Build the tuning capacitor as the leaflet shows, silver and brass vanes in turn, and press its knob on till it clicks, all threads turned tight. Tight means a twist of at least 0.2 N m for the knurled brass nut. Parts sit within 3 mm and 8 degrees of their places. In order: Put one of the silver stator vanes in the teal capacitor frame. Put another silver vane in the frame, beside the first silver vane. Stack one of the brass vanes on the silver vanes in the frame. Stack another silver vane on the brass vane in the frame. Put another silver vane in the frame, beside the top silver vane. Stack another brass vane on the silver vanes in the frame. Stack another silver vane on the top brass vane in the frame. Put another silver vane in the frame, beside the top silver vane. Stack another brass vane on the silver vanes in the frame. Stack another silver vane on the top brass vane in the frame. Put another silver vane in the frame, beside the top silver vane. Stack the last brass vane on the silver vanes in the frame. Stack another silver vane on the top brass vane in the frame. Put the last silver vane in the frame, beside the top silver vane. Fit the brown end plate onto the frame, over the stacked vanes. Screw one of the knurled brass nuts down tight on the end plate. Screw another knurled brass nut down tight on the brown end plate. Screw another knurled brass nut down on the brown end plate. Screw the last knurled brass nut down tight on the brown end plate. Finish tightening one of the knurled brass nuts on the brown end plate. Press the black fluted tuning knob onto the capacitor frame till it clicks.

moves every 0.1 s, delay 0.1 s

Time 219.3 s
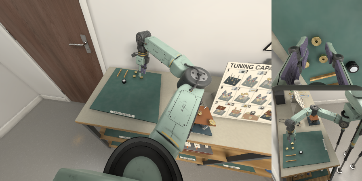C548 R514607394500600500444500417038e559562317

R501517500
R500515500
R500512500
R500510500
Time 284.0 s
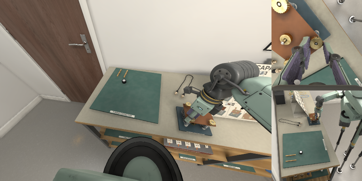C548 R567599295500600501421500438028e576546204

R508500498
R494500513
R484500521
R486500515
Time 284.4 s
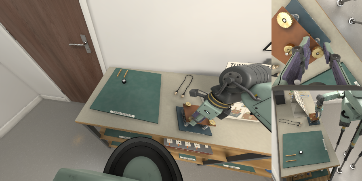C548 R568599296500600500422500438028e578545208

R493500502
R505500486
R515500478
R515500484
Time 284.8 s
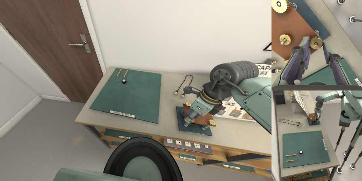C548 R567599295500600501422501438028e576547203

R508500497
R498500506
R490500509
R491500508
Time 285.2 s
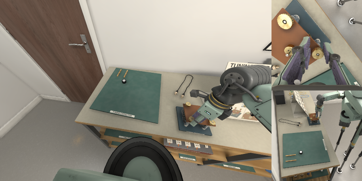C548 R569599294500600500422500438028e577546205

hold
R500500500
hold
R500500500500500500485
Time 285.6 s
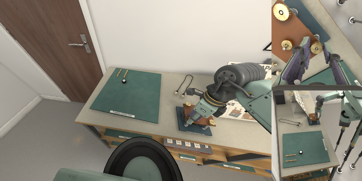C548 R567599295500600500422500438027e577546206

hold
hold
hold
hold
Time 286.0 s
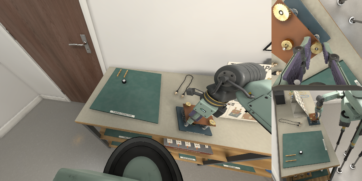C548 R567599295500600500421500438024e577546206

hold
hold
hold
R500500500500523500500e498496500
R500500500500546500500e496492499
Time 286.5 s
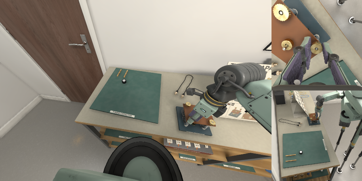C548 R567599295500600500419500441024e577545206

R500500500500555500500e499497500
R500500500500555500500e502504501
R501500500500551500500e501502501
R501500500500547500500e500499501
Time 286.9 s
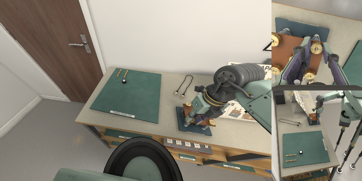C548 R567599295500600500402500517024e577545206

R501500500500544500500e500499501
R501500500500540500500e501502501
R501500500500537500500e501502501
R501500500500534500500
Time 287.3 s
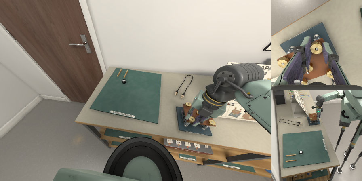C548 R567599296500600500432500573024e577545206

R501500500500530500500e497494500
R501500500500529500500e502504501
R501500500500526500500
R501500500500524500500e498495500
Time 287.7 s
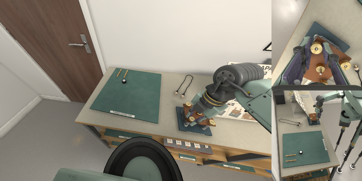C548 R567599296500600500470500595024e577544206

R501500500500522500500e502504501
R501500499500519500500e504509501
R501500499500514500500
R500499499500510500500
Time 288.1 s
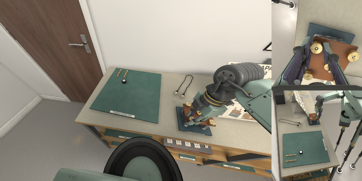C548 R567599296500600500500500600024e577546206

R500499500500507500500
R500499500500506500500
R500499500500506500500
R500499500500506500500
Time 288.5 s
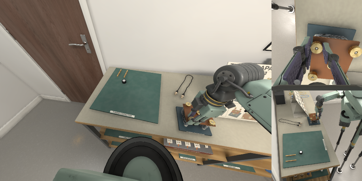C548 R567599296500600500510500600024e577544206

R500499500500506500500
R500499500500507500500
R500499500500507500500
R500500500500499500500
